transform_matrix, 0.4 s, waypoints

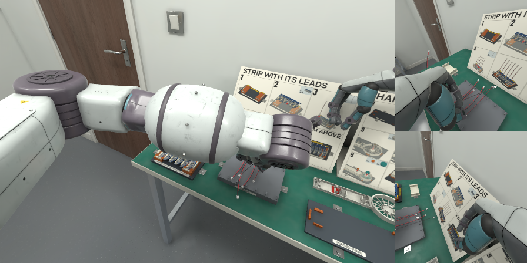R 764 -380 198, -23 20 -95, 94 31 -17, 14, tips 21 40 153, 30 75 154, 6 75 154. L 655 -124 98, 19 -30 -94, -73 -68 7, 0, tips 24 -50 132, 28 -66 134, 9 -54 84. Base. Camera 242 10 531, 79 8 -61, 10 -100 0
right matrix: -0.262 0.936 -0.234 0.764 0.930 0.310 0.196 -0.380 0.256 -0.166 -0.952 0.198; gripper: 0.014; thumb: 0.021 0.040 0.153; index: 0.030 0.075 0.154; middle: 0.006 0.075 0.154
left matrix: 0.659 -0.729 0.185 0.655 -0.668 -0.681 -0.301 -0.124 0.345 0.075 -0.936 0.098; gripper: 0.000; thumb: 0.024 -0.050 0.132; index: 0.028 -0.066 0.134; middle: 0.009 -0.054 0.084
base: 0.000 0.000 0.000

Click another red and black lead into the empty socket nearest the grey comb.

right matrix: -0.262 0.936 -0.236 0.764 0.931 0.310 0.195 -0.380 0.256 -0.168 -0.952 0.197; thumb: 0.022 0.040 0.153; index: 0.030 0.076 0.155; middle: 0.006 0.075 0.155
left matrix: 0.527 -0.799 0.289 0.652 -0.556 -0.582 -0.594 -0.040 0.643 0.153 -0.751 0.108; thumb: 0.024 -0.052 0.131; index: 0.028 -0.064 0.134; middle: 0.009 -0.054 0.085
